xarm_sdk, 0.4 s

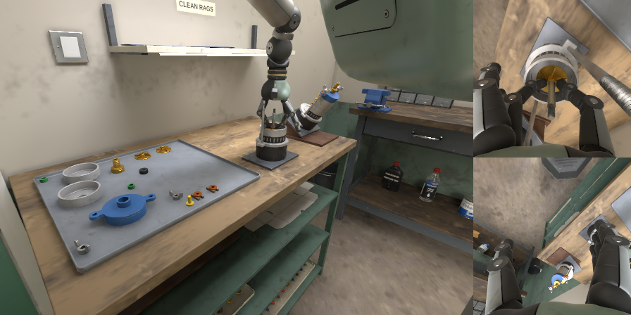R 449 -185 362, 0 0 -100, 0 100 0, 126, tips 0 -75 145, 23 74 147, 0 74 147, -23 74 147. L 617 81 126, 0 0 -100, 28 96 0, 13, tips 0 16 145, 23 -85 142, 0 -15 146, -23 -87 141. Base. Camera -153 219 343, 92 -2 -40, -2 -100 2
right.set_servo_cartesian([449.1, -184.8, 362.1, 179.9, -0.1, 180.0])
right.set_gripper_position(850)
right.move_thumb(0.0, -75.3, 145.1)
right.move_index(23.0, 73.6, 146.7)
right.move_middle(0.0, 73.6, 146.7)
right.move_ring(-23.0, 73.6, 146.7)
left.set_servo_cartesian([617.3, 81.1, 125.8, 180.0, -0.2, 163.7])
left.set_gripper_position(91)
left.move_thumb(0.0, 15.9, 144.8)
left.move_index(23.0, -84.6, 142.1)
left.move_middle(0.0, -15.3, 146.4)
left.move_ring(-23.0, -87.4, 141.0)
base.move(0.0, 0.0, 0.0)

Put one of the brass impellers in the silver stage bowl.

right.set_servo_cartesian([449.0, -184.6, 362.2, 179.9, 0.0, 180.0])
left.set_servo_cartesian([616.8, 81.4, 125.1, 179.9, -0.3, 165.8])
left.set_gripper_position(101)
left.move_thumb(0.0, 16.9, 144.8)
left.move_index(23.0, -84.5, 142.1)
left.move_middle(0.0, -16.3, 146.4)
left.move_ring(-23.0, -88.4, 140.5)
